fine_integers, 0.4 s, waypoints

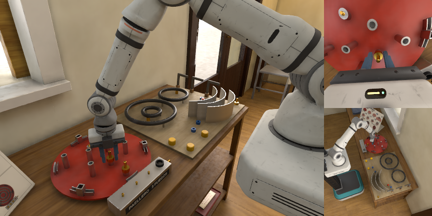R 576 245 48, 5 -3 -100, -59 -81 -1, 32. Base. Camera 96 593 535, 52 -72 -46, -81 -59 0
57615,24499,4806,29776,-9666,810,3206,0,0,0

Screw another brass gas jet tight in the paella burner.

57601,24520,4743,30847,4478,699,3206,0,0,-1
